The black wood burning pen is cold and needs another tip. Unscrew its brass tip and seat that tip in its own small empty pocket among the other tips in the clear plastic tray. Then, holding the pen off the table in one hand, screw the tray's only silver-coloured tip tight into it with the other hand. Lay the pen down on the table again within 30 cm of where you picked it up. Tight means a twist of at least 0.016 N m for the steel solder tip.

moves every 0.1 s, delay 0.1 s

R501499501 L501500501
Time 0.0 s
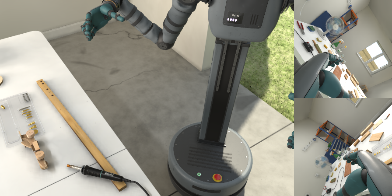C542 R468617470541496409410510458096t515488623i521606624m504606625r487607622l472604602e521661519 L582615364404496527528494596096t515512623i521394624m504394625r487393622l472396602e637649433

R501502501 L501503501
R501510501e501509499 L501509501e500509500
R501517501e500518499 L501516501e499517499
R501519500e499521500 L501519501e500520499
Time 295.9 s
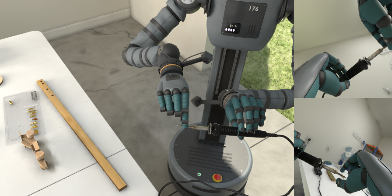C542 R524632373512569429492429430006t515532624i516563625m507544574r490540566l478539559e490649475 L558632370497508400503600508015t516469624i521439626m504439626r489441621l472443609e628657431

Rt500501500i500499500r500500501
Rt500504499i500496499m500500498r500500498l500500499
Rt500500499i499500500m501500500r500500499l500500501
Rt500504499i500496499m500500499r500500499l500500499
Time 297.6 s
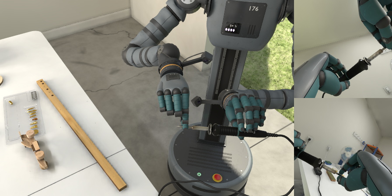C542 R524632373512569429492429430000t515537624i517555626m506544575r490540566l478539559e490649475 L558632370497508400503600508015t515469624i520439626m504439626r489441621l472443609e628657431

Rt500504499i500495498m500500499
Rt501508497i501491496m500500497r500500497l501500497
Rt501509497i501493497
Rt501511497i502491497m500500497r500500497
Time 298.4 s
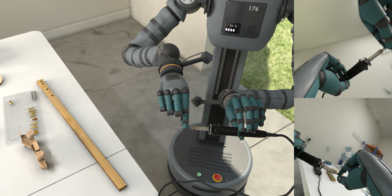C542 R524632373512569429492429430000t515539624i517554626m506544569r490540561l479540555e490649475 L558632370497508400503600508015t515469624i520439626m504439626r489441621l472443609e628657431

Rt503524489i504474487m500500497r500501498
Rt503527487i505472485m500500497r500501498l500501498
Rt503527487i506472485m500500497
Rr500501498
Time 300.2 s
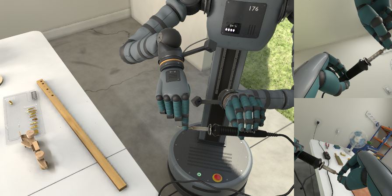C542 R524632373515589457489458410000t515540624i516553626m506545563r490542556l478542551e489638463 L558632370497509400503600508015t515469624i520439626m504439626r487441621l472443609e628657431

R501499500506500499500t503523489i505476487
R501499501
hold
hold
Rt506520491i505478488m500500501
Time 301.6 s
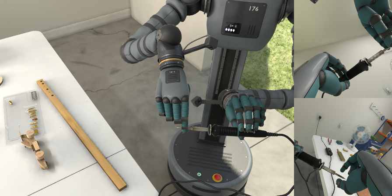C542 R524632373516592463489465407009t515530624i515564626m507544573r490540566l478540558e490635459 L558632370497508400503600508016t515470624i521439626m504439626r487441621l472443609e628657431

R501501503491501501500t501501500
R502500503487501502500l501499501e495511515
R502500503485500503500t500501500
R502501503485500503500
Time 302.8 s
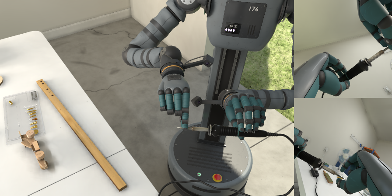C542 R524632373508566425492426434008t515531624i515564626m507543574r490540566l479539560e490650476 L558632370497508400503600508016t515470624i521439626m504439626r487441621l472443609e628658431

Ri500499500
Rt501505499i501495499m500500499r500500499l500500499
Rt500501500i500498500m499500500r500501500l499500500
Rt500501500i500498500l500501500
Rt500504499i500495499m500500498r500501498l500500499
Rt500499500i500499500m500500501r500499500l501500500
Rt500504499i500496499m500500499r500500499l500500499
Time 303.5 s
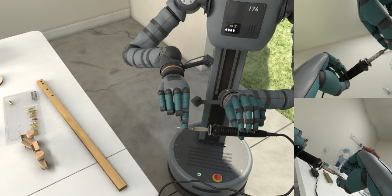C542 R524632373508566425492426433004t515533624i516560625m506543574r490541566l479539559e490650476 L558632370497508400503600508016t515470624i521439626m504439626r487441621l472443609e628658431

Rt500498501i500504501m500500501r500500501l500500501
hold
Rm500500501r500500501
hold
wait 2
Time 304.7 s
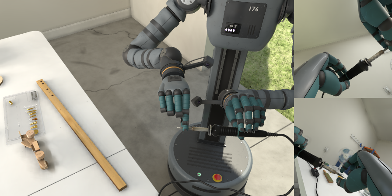C542 R524633373508566425492426433005t515533624i516562626m506544574r490540566l478539560e491651476 L558632370497508400503600508016t515470624i521439626m504439626r487441621l472443609e628658431

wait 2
Rt500505500i500495500
hold
Rt500505500i500495500
Rt500504500i501495500
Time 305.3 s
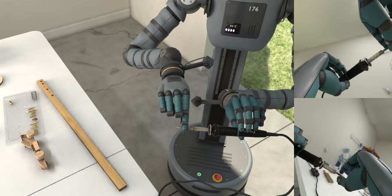C542 R524633373508566425492426433000t515537624i516557626m506544574r490540566l478539560e491651476 L558632370497508400503600508016t515470624i521439626m504439626r487441621l472443609e628658431

Rt500504500i501495500
Rt500504500i501495500
Rt500503499i500496498
Rt501507497i501491496m500500497r500500497l501500498
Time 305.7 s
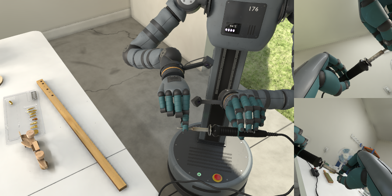C542 R524633373508566425492426433000t515539625i517555627m506544574r490540566l478539560e491651476 L558632370497508400503600508016t515470624i521439626m504439626r487441621l472443609e628658431

Rt501509496i501492496
Rt501511496i501494497m500500497r500500497l501500497
Rm500500497r500500497l501500497
Ri501493497m500500497r500500497
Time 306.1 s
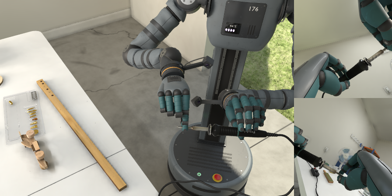C542 R524633373508566425492426433000t515539624i516554625m506544571r490540563l479539556e491651476 L558632370497508400503600508015t515470624i521439626m505439626r487441621l472443609e628658431

hold
Rt502515494i503484493m500500497r500500497l500500498
Rt503526488i505473487m500500497
Rt504532484i507468482m500500497l500501498
R502499501t505527485m500500497r499501498l500501498 Lt501480493i499512496m499505498r500500501
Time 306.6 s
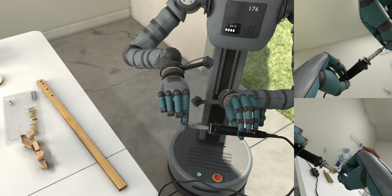C542 R524633373508566425492426433000t513545622i517549624m506544566r491540559l479539554e491651476 L558632370497508400503600508015t516469624i521439626m505439626r487442620l472443609e628658431

Rt506520491i504480489
Rt508512495i502489494m500501498r500501498l500501498
Rt509515493i503486492 Lt501481493r500501500
Rt509519491i503482490m500501499r500501499l500501499
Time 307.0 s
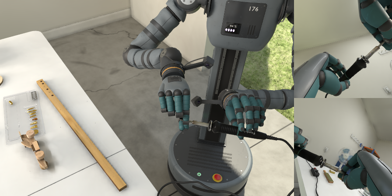C542 R525633373508566425492426433000t508547621i518545622m506544564r490541557l479541552e491651476 L558632370496509400503600508015t516469624i520438626m503439626r487442621l472443609e628658431

Rt509517492i503484491r499501499
Rt505509497i502492496r500501500
Rt500499500i500501500r500499500
hold
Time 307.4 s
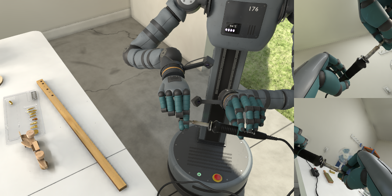C542 R525633373508566425492426434000t510548621i522544622m506545563r490542556l478541551e491651476 L558632370497509400503600508015t515469624i520438626m503439626r487442621l472443609e628658431

Rt498497500i496503500
Rt500497500i498502500
Rt501497500i499503500 Lt500481494m501505498r500502500
Rt504489502i498513502m500500502r500500503l500500502
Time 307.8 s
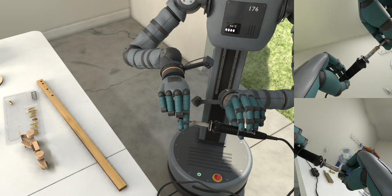C542 R525633373508566425492426433000t507545620i518546622m506545563r490541556l478541551e491651476 L558632370497508400503600508015t515469624i520438626m503439626r487442621l472443609e628658431

Rt506487504i498515503m500497505r500499504l500499504
Rt507488504i498514503m500500506r500499507l501498506
Rt504493502i498507501m500498505
Rt503496501i499504501m500498504l500500503 Lr501503499
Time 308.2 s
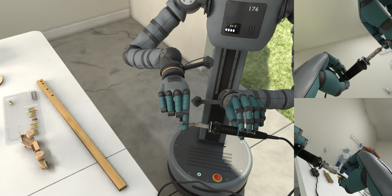C542 R525633373508566425492426433003t512533624i516560625m506543567r490540561l478540555e491651476 L558632370497509400503600508016t514470624i520439626m504439626r487442622l472443609e628658431

Rm500499504r500500502l500500502
Rr500500502l500500502
hold
R501497503m500501502
R500494507
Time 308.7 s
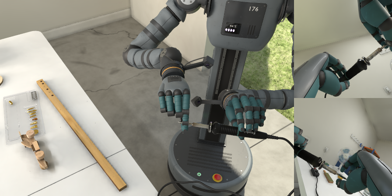C542 R525633373508566425492426433009t515529625i515564626m506543573r490540565l479540559e490651476 L558632370497508400503600508016t514470624i520439626m504439626r488442622l472443609e628658431

R500492510
R501492510
R501493508
hold
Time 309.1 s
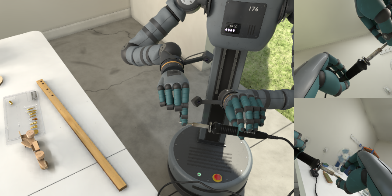C542 R524630377508566425492426433010t515529625i515564626m506543574r490540565l479540559e489649478 L558632370497508400503600508016t514470624i520439626m504439626r488442622l472443609e628658431

hold
hold
Rt500499500i500502500m500500501
Rt500490502i500513502m499501510
Rt500476502i502526502m498515535
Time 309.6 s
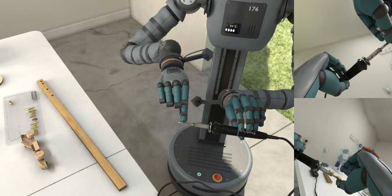C542 R524630377508566425492426433010t515529625i515565626m506543574r490540565l479540559e488649478 L558632370497508400503600508016t514470624i520439626m504439626r488442622l472443609e628658431

Rt500465499i505533499m497544547
Rt500468497i507527497m499558538
Ri506517496m502543516
Rm503523502
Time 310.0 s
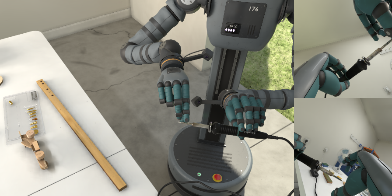C542 R524630377508566425492426433089t515492624i521602625m504591625r490540565l479540559e488649478 L558632370497508400503600508016t514470624i520439626m504439626r488442622l472443609e628658431

Rm502510499
Ri501503499
hold
Rm500501500
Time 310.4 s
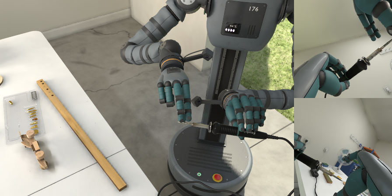C542 R524630377508566425492426433096t515488623i523602625m506605625r490540565l479540559e488649478 L558632370497508400503600508016t514470624i520439626m504439626r488442622l472443609e628658431

Lt503480494i500511496
hold
hold
hold
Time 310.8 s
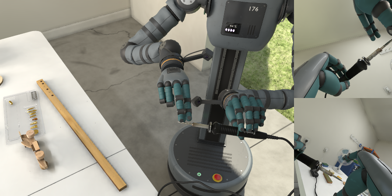C542 R524630377508566425492426433096t515488623i524604625m506606625r490540565l479540559e489649478 L558632370497508400503600508016t515470624i521439626m504439626r488443622l472443609e628658431

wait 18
Rt500511501i500494500m500494500
Rt500516501i500489500m500488500
Rt500516501i500488500m500487500
Rt500513500i500489500m500487500
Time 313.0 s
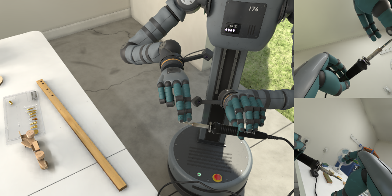C542 R524630377508566425492426433082t515500624i523595625m506598625r490540565l479540559e488649478 L558632370497508400503600508016t515470624i521439626m504439626r488443622l472443609e628658431

Rt500514500i500487500m500488500
Rt500513500i500487500m500488500
Rt500512500i500488500m500488500
Rt500510500i500488500m500488500 Lt502480493r500504498
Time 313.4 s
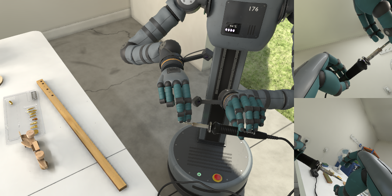C542 R524630377508566425492426433051t515516624i523580625m506582625r490540565l479540559e488649478 L558632370497508400503600508016t515470624i521439626m504439626r488443622l472443609e628658431

Rt500509500i500488500m500488500
Rt500508500i500488500m500488500
Rt500509500i500493500m500488500 Lr500502499
Rt500503500i500495500m500495500
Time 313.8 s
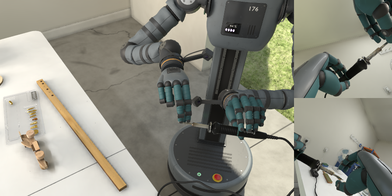C542 R524630377508566425492426433025t515527624i523566625m506567625r490540565l479540559e488649478 L558632370497508400503600508015t515470624i521439626m504439626r487443621l472443609e628658431

Rt500503500i500497500m500496500
Rt500499500i500499500m500499500
Rt501505499i500498499m500497499r500501499l500500499
Rt500502500i500499500m500499500r500501501l500499501
Rt500502500i500499500m500499500r500500501l500499500
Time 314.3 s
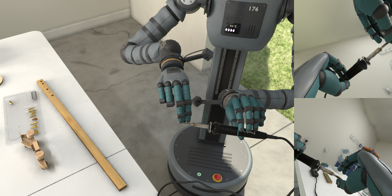C542 R524630377508566425492426433014t515532624i523561625m506561625r490540566l478539559e488649478 L558632370497508400503600508015t515470624i521439626m504439626r487443621l472443609e628658431

Rt500505499i500497500m500498500r500500499l501500499
Rt500501500i500499500m500499500r499500500l501500500
Ri500501500m500501500
Rr500500501l500500501
Ri500501500m500501500
Rt500499500
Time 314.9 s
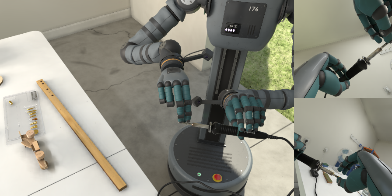C542 R524630377508566425492426433014t515533624i523561625m506561625r490540566l479539560e488649478 L558632370497508400503600508015t515470624i521439626m504439626r487443621l472443609e628658431

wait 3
R502500501500502501500
R503500502500504502500
R503500502500505503500
R503501501500506503500
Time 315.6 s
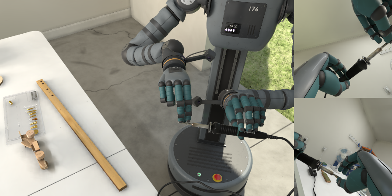C542 R524630377504566425491426434014t515533624i523561625m506561625r490540566l479539560e490650477 L558632370497508400503600508015t515470624i521439626m504439626r487443621l472443609e628658431

R504501501500506503500
R504500502501506502500
R503500502501506502500
R503500502500506503500
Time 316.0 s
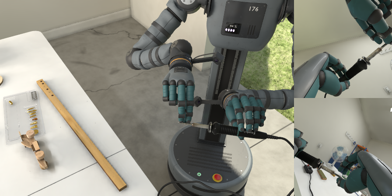C542 R525630378495567426488426434014t515533624i523561625m506561625r490540566l479539560e494653474 L558632370497508400503600508015t515470624i521439626m504439626r487443621l472443609e628658431

R504500502500506503500
R504500501500506503500
R503501501500505502500
R502501501501503501500
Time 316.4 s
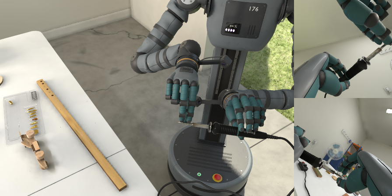C542 R526631378485566427485425435014t515533624i523561625m506561625r490540566l479539560e498655471 L558632370497508400503600508015t515470624i521439626m504439626r487443621l472443609e628658431

R502501500501502501500
R501501499500502501500
hold
R501501500
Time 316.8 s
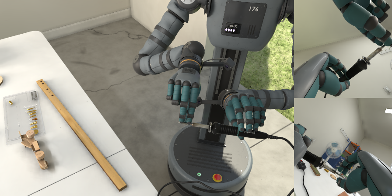C542 R526631378482567428483426435014t515533624i523561625m506561625r490540566l479539560e500655469 L558632370497508400503600508015t515470624i521439626m504439626r487443621l472443609e628658431

R500501499 Lt501481494r500502499
R500502499
hold
R501500500
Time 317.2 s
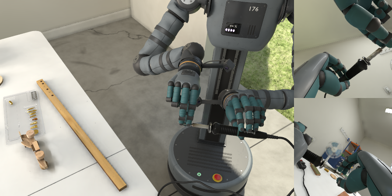C542 R526632377482567428483426435014t515533624i523561625m506561625r490540566l479539560e500656469 L558632370497508400503600508015t515470624i521439626m504439626r487443621l472443609e628658431

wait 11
R501500500
hold
R501500501
hold
hold
hold
Rt500504500i500496500m500496500
hold
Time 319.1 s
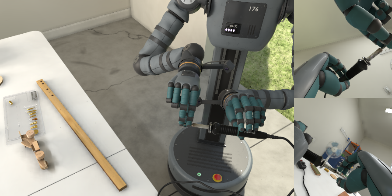C542 R526632377482567428483426435014t515533624i523561625m506561625r490540566l479539560e500656469 L558632370497508400503600508016t515470624i521439626m504439626r487443621l472443609e628658431

Rt500504500i500496500m500495500
Rt500504500i500495500m500495500
Rm500495500
Rt500504500i500495500m500495500
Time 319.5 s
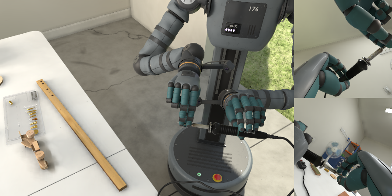C542 R526632377482567428483426435003t515537624i524555625m506555625r490540566l479539560e500656469 L558632370497508400503600508016t514470624i521440625m504439626r487443621l472443609e628658431

Rt500502499i500499499m500499499
Rt501506498i499498499m500498498r500500498l500500499
Rt501509497i499498499m499497498r500500497l501500497
Ri499497499
Ri499496498r500500497l501501497
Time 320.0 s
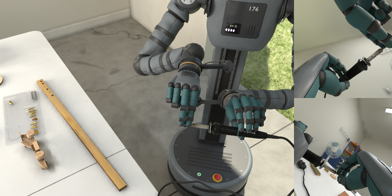C542 R526632377482567428483426435001t515539624i523554625m506554625r490540564l479539558e500656469 L558632370497508400503600508016t514470624i521440625m504439626r487443621l472443609e628658431

Rm500495498r500500497l501500497
hold
Rr500500497l500500498
hold
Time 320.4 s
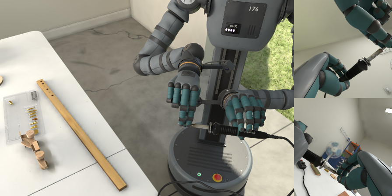C542 R526632377482567428483426435000t515539624i523554625m506554625r490540560l479539554e500656469 L558632370497508400503600508016t514470624i521440625m504439626r487443621l472443609e628658431

Ri500497499r500501497l500500498
R500499500500499500500
R500499498500498500500l500501498
R500499498500498501500r499501498
R500500498500497500500
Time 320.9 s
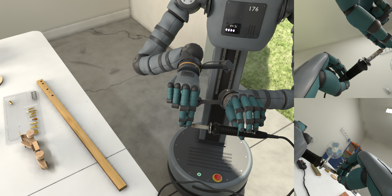C542 R525632376483567428484426435000t515539624i524554625m506554625r491541558l479540552e499655469 L558632370497508400503600508016t514470624i521440625m504439626r487443621l472443609e628658431

R500500498500497500500 Lt502480493r500501500
R500500498500497500500r500502499l500501499
R500499497499497500500
R499499497500497500500
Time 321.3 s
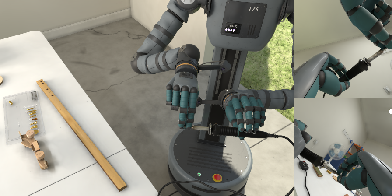C542 R525633375486567427487426434000t515539624i524554625m506554625r490542556l478541551e498654470 L558632370497508400503600508016t514470624i521440625m504439626r487442621l472443609e628658431

R500499497500497500500
R500499498500497500500
R500500499
hold
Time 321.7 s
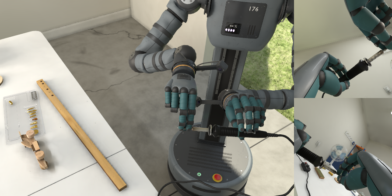C542 R525632373490567426491426434000t515539624i524554625m506554625r490543556l478541550e496653471 L558632370497508400503600508016t515470624i521440626m504439626r487442621l472443609e628658431

R501499500
hold
hold
hold
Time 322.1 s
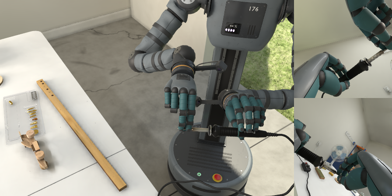C542 R525632373490567426491426434001t515538624i524554625m506554625r490543556l478541550e496653470 L558632370497508400503600508016t515470624i521440626m504439626r487442621l472443609e628658431

Rt500504499i500498500m500498499
Rt499500500i500499500m500499500
Rt500499500i500501500m500501500
Rt500499500i500502500m500502500
Rt500498500i500503500m500503500
Rt500497500i500504500m500503500
Rm500503500
hold
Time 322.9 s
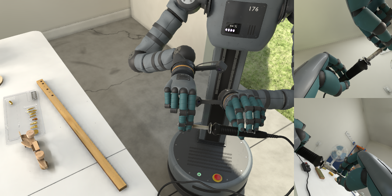C542 R525632373490567426491426434008t515534625i524557625m506557625r490543556l478541550e496653470 L558632370497508400503600508015t515470624i521439626m504439626r487442621l472443609e628658431

Lr501503499
hold
R501500501
R501501500
hold
Rm500501500
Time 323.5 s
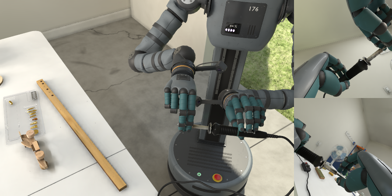C542 R525633373490567426491426434010t515534625i524559625m506559625r490543556l478541550e496653471 L558632370497508400503600508015t515470624i521439626m504439626r487442621l472443609e628658431

Ri500501500r500499502l500499503
Rm500501500r500498506l501497504
Rm500501500r500498505l501498506
Rr500497504l500499503
Rr500498503l500500502
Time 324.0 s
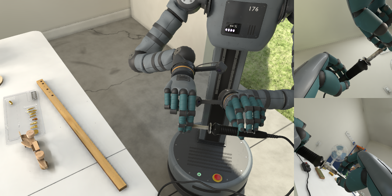C542 R525633373490567426491426434011t515534624i524560625m506560625r490541561l479539555e496653471 L558632370497508400503600508015t515470624i521439626m504439626r487442621l472443609e628658431

Rr500499503l500500502
hold
R501499502r500500502l501500502
R502499504500501500500i500501500r500500502l501500502
R502499505500503500500r500501501
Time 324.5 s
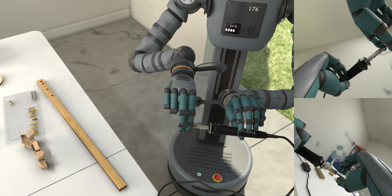C542 R525633373490567427490426434012t515534625i524560625m506560625r490539565l479539559e496653471 L558632370497508400503600508015t515470624i521439626m504439626r487442621l472443609e628658431

R503499505499503500500r500501501l500500501
R502499505499503500500
R502499505500503500500
R502499504
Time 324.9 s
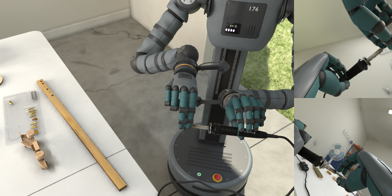C542 R525633375487566426487425435012t515534624i524560625m506560625r490540566l479539559e498655471 L558632370497508400503600508015t515470624i521439626m504439626r487442621l472443609e628658431

R502499503500501500500
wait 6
R501499500
Rt500503500i500498500m500497500
R501499500t500505500i500496500m500495500
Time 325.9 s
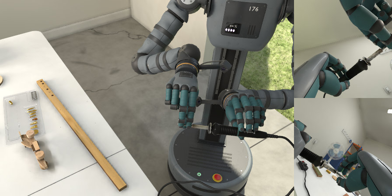C542 R525632375486567427486425435011t515534625i524560625m506560626r490540566l479539560e498655470 L558632370497508400503600508015t515470624i521439626m504439626r487442621l472443609e628658431

Rt500505500m500494500
Rt500505500i500496500m500494500
Rt500502500i500496500m500497500
Rt500500499i500496500m500500499
